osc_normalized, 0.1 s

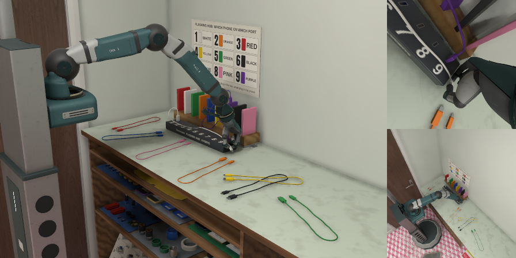R 675 -174 19, -28 -17 -94, 95 6 -30, 2, tips 18 34 106, 18 58 107, 6 44 65. Base. Camera -550 -1573 732, 56 76 -32, 80 -60 -1

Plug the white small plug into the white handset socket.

[-0.004, -0.008, 0.052, 0.011, -0.078, -0.069, 1.00, 0.006, 0.031, -0.019, 0.013, -0.026, -0.018, 0.000, 0.004, -0.006, 0.000, 0.000, 0.000]
